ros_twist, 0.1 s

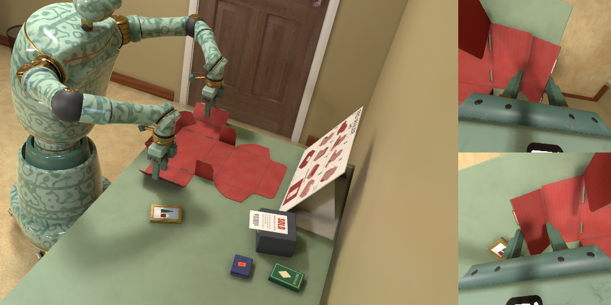R 572 -227 818, 0 -5 -100, 0 100 -5, 48. L 571 214 817, 1 3 -100, -1 100 3, 47. Base. Camera 1064 -1343 1830, -19 78 -59, 93 34 15

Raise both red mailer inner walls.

right_twist: {linear: {x: 0.003, y: 0.045, z: 0.022}, angular: {x: 0.44, y: 0.01, z: 0.00}}
right_gripper: {position: 0.041}
left_twist: {linear: {x: 0.005, y: -0.046, z: 0.024}, angular: {x: -0.41, y: -0.01, z: -0.01}}
left_gripper: {position: 0.041}
cmd_vel: {linear: {x: 0.000, y: 0.000}, angular: {z: 0.00}}
